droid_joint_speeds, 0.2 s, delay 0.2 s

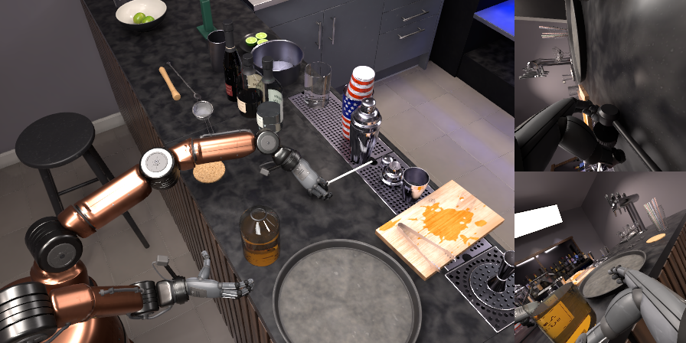R joints -39 50 4 114 13 -58 61, 476 246 86, 32 94 -13, 95 -32 0, 81, tips 13 -32 89, 18 110 90, 3 111 91, -11 111 88. L joints 57 61 64 37 -35 47 -103, 625 595 21, 50 45 -74, -67 74 -1, 61, tips 13 -2 105, 20 -76 105, 5 -76 105, -9 -34 55. Torso joints 92. Camera 761 -270 1055, -24 63 -74, 95 30 -5

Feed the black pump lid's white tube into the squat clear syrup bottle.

[0.00, 0.00, 0.00, 0.00, 0.00, 0.00, 0.00, 0.00, 0.000, 0.000, 0.000, 0.000, 0.000, 0.000, 0.000, 0.000, 0.000, 0.000, 0.000, 0.000, 0.00, -0.01, 0.00, 0.01, 0.00, 0.00, 0.01, 0.46, 0.003, -0.053, -0.005, 0.000, 0.026, -0.003, 0.000, 0.026, -0.005, 0.000, 0.000, 0.000, 0.000]
